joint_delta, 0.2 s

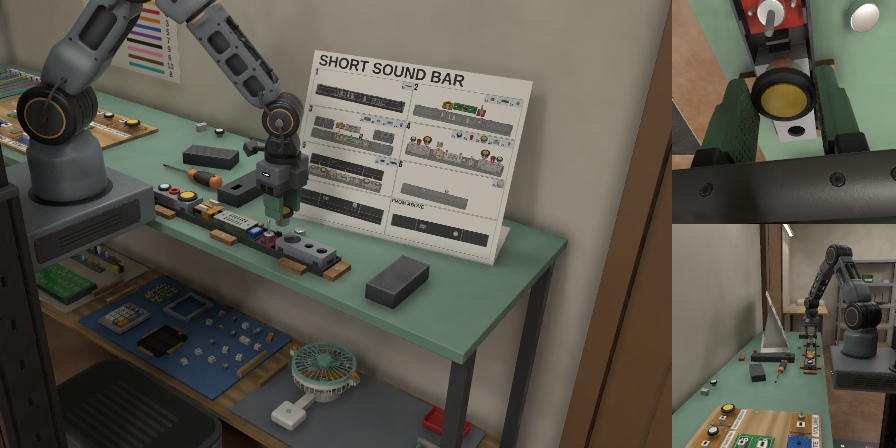R joints 58 29 112 0 39 -149, 283 -360 95, 0 1 -100, 100 2 0, 41. Torso joints 483. Base. Camera -635 -1152 695, 72 52 -46, 60 -80 4

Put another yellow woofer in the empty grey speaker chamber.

R524538469496490479491 B500500500
